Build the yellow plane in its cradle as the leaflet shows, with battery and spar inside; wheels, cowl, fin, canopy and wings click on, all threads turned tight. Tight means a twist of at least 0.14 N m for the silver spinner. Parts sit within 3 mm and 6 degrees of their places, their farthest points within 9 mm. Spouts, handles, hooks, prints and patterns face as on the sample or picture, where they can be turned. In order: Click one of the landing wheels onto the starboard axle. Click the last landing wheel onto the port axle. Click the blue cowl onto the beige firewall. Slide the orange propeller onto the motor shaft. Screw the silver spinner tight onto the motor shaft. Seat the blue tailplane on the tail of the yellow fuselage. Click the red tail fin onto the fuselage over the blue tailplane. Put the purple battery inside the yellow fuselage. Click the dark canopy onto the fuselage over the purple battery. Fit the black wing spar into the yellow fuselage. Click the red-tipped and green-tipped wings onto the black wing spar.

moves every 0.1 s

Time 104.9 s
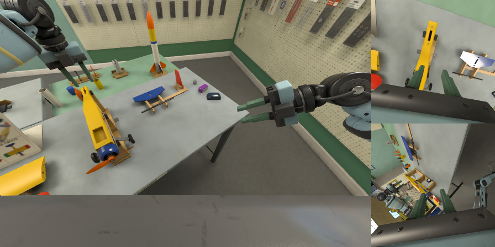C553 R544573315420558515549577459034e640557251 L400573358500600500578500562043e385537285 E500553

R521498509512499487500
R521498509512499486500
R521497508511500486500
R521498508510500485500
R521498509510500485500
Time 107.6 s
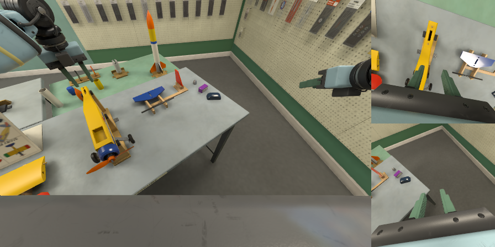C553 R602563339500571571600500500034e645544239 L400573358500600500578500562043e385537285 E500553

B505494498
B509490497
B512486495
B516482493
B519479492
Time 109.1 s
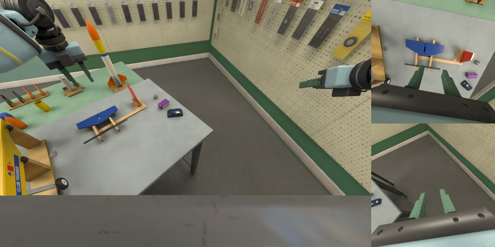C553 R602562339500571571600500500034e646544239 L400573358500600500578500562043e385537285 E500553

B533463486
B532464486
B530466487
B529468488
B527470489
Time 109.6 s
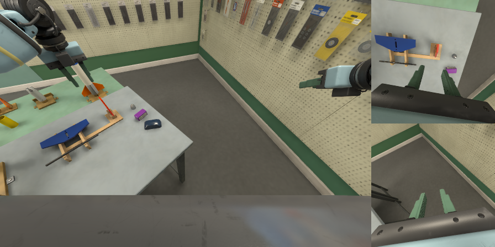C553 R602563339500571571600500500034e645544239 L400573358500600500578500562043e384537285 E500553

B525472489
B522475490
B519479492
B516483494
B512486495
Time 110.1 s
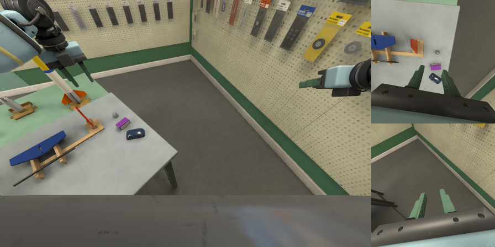C553 R602563339500571571600500500034e645544239 L400573358500600500578500562043e384537285 E500553

B509490496
B506494497
hold
hold
hold
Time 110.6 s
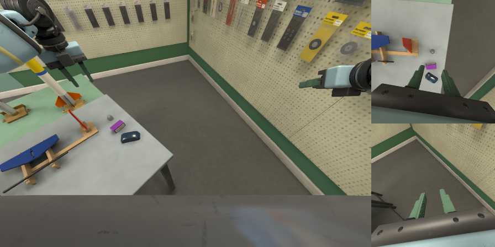C553 R602563339500571571600500500034e645544239 L400573358500600500578500562043e385537285 E500553

hold
hold
hold
hold
L500501500
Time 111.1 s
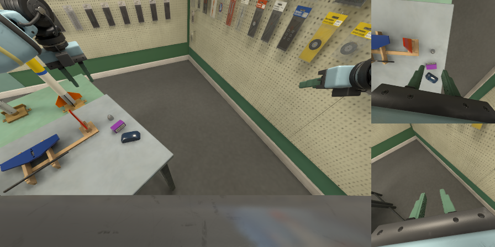C553 R602563339500571571600500500034e646544239 L400573358500600500578500562043e385537285 E500553

L500506500
L500513500
L500523500
L499531500
L499540501
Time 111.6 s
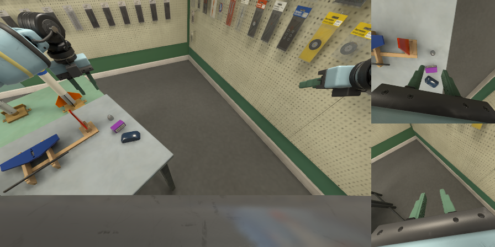C553 R602563339500571571600500500034e645544239 L400584358500600500578500562043e384541284 E500553

L500545501
L500547500
L500546500
L500541500
L500535500
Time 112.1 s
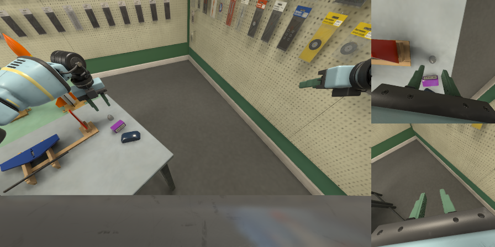C553 R602563339500571571600500500034e646544239 L400609358500600499578500562043e384552283 E500553

L500525501501499500500
L500517500
L500508500
hold
hold
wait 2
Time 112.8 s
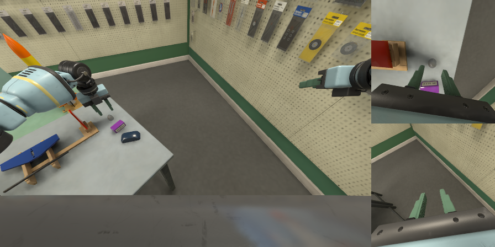C553 R602563339500571571600500500034e645544239 L400615358500600500578500563043e384555283 E500553

L499507500
L498516499
L499523499
L500524500
L500521500
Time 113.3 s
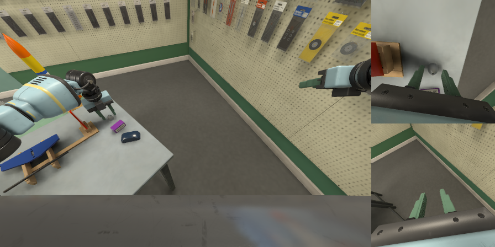C553 R602563339500571571600500500034e646544239 L399624358500600500578500563043e386559283 E500553

L500515500
L499508500
hold
hold
L501500500500501500460
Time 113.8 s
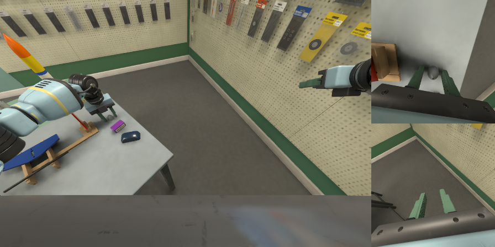C553 R602563339500571571600500500034e645544239 L399628358500600500578500563043e386561283 E500553

L500500500500500500460
L500500500500500500467
hold
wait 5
L500500501
hold
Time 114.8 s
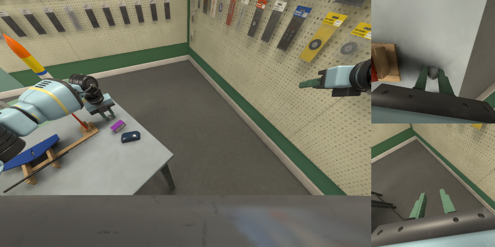C553 R602563339500571571600500500034e645544239 L399628358500600500578500562025e386561283 E500553

hold
hold
R493498501500500500540 L500494500
R485495503500501500540 L500486500
R474492506500502500540 L500476499502502501500
R465490509499504500540 L499469498505504502500
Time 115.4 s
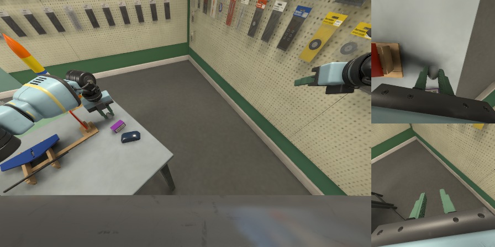C553 R596561340501571571600500499034e643547246 L399622358499600502579500561025e384558282 E500553

R457491510499507501540 L499461496508507503500
R452492511498510501540 L499455494511510504500
R450493511498511501529e461503559 L499454492512511504500
R449495511498511501500e458497554 L500454492512510504500
R448497511498511501500e457487548 L501453491512510504500
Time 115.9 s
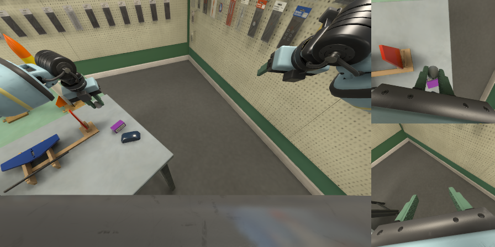C553 R570556346512573567598501481076e625550277 L399598355494597523589495546025e372550272 E500553

R448499511498510501500e458476541 L501455490512510504500
R448499510498510501500e457469535 L500458490510509503500e487484482
R448501510498510501500e455468530 L501465490506506502500
R448503511499510501500e450467526 L501474493503503501500
R449506511498511501500e448467521 L500485495
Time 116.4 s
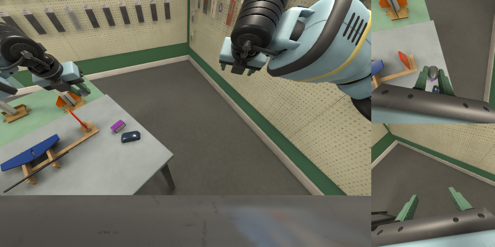C553 R541557352525575561592501462076e599534296 L400578350493592538594493533025e366543263 E500553

R448506510498510501500e445467516 L500491498
R449509509498510501500e443471511
R450511509498510501500e442480507
R451512510498509501500e439493505
R455514509499506501500e447503502
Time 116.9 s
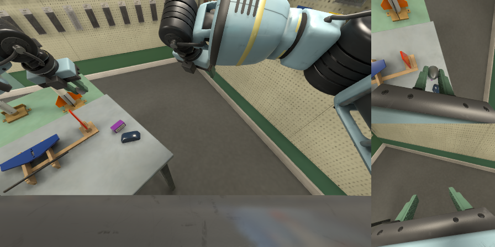C553 R516561357535577553584500445076e567522302 L400575349493592538594493533025e366542263 E500553

R462515508500503501500
R473512506
R482509504
R491505502
R498501500500500500500
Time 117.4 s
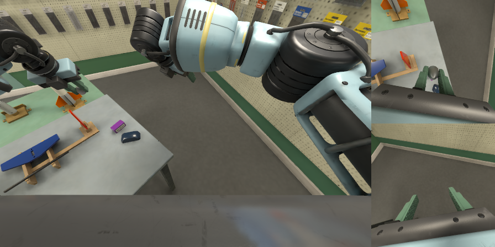C553 R500567361537578551581500441076e551525302 L400576349493592538594493533025e366542263 E500553

hold
hold
hold
B500500504
B500501510
B501502517
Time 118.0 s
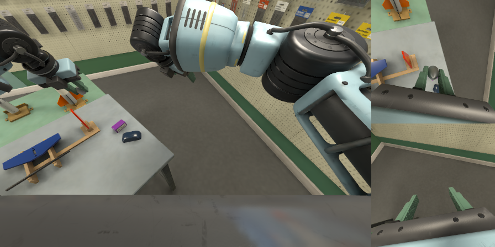C553 R500567361537578551581500441076e550525302 L400576349493592538594493533025e366542262 E500553

R499500500 B502502524
B502503531
B502503538
B502504544
B502504550
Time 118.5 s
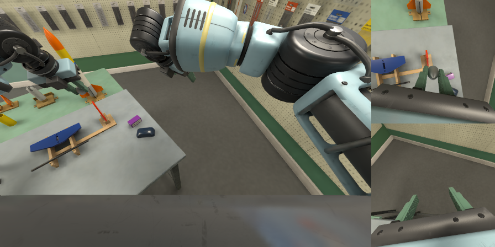C553 R500567361537578551581500441076e551525302 L400576349493592538594493533025e366542263 E500553

B503505556
B503505561
B503506566
B504506569
B504506573
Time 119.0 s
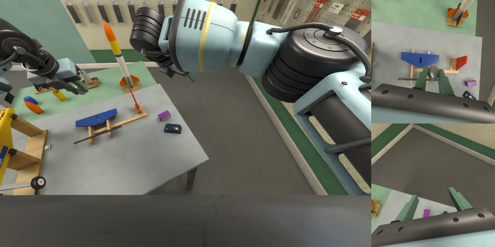C553 R500567361537578551581500441076e551525302 L400576349493592538594493533025e366542263 E500553

B504507576
B504507579
B504507580
B504507582
B504507583
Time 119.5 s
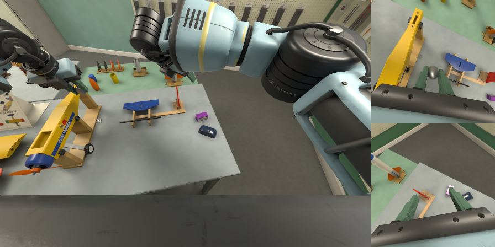C553 R500567361537578551581500441076e551525302 L400576349493592538594493533025e366542263 E500553

B504507583
B504508582
B504508580
B504507578
B504506575
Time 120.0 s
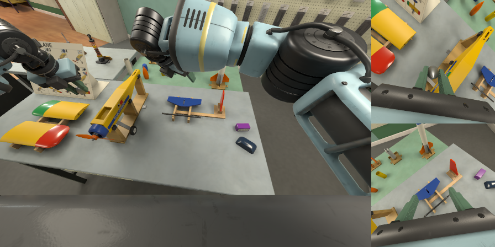C553 R500567361537578551581500441076e548525303 L400576349493592538594493533025e364542259 E500553

B503506573
B503506569
B503506566
B503505561
B503505555
